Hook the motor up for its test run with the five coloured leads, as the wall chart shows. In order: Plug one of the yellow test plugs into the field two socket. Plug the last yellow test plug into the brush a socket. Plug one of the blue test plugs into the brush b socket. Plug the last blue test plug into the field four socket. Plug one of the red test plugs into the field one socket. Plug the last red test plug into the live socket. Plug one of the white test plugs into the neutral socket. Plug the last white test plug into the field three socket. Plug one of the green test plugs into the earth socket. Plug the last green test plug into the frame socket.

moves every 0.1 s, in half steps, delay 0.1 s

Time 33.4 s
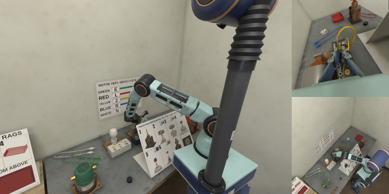C520 R520651486569555546556499417011e500543407

R500510500500500498500
hold
R502510500500500500500
R502512500500500500500
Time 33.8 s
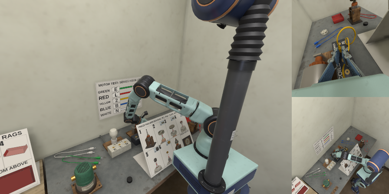C520 R520651486570554547556500417011e499545406

R500500502
hold
hold
hold
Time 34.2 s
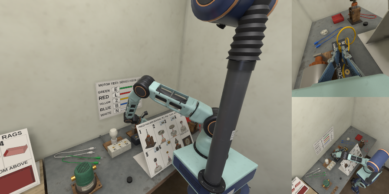C520 R520651486570554546555500417011e500545406

hold
R500502500500500500518
hold
hold
R500500500
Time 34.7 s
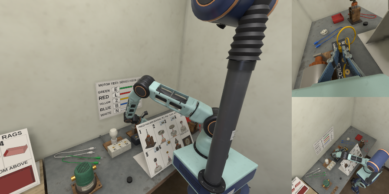C520 R520651486570554546555500417026e500545406

R498498500
R481480491
R460458480502500500500
R459428476506504503500
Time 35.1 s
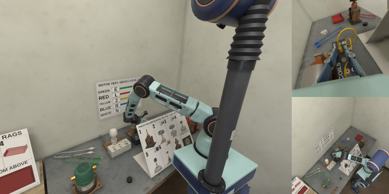C520 R519650485570554546555500417029e500544405

R471406480509510507500
R491404493510518514500
R505418505511522522500
R510436514508520527500
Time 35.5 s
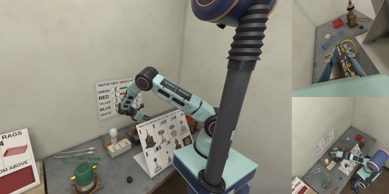C520 R512629481570557544547510412029e506528400

R510450516501518533500
R510458516497514534500
R514466518495512536500
R514472518493512535500
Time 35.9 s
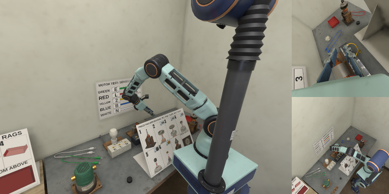C520 R515618485558573536532521407029e518514402

R516474518493510535500
R513478520493510535500
R513480520491510535500
R513484522491508535500
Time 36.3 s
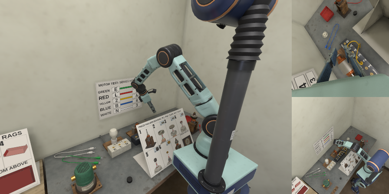C520 R517613488541586529520522405029e529507405

R517488523491508537500
R519494525491510537500
R522500531491510535500
R525506538493510537500
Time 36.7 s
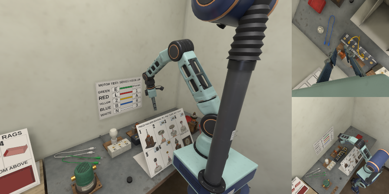C520 R521610494515597519506518402029e545501412

R528510543495510538500
R530516545497510536500
R530524547499510536500
R532532545501512536500
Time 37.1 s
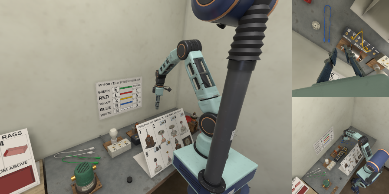C520 R527613504489598515494514401029e557502421

R534536543501512536500
R533540539501514536500e578524550
R531546537503514537500
R533550535503516537500
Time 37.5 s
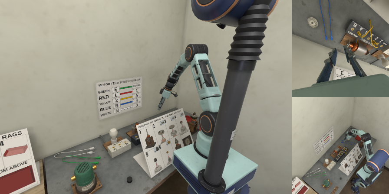C520 R534620512468593517482512402029e568505429

R532552533503516535500
R528556530503516535500
R524560528503516535500
R520568527505516533500
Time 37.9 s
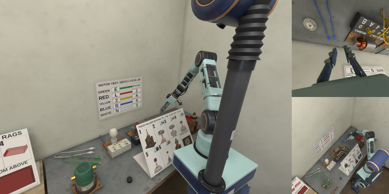C520 R541633521444579525466506406029e592519441

R515576524506514531500
R505566519503510523500
R498552512502506512500
R495530505
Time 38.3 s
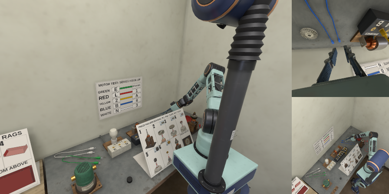C520 R544647526433566532457500410029e606535448

R498512500500502502500
hold
R498502498500500500500
hold
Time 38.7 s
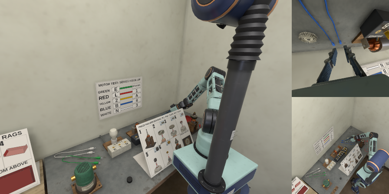C520 R544650526432565533456500410029e607537449

R498502502
R485508506
R470518514
R461528519498500498500
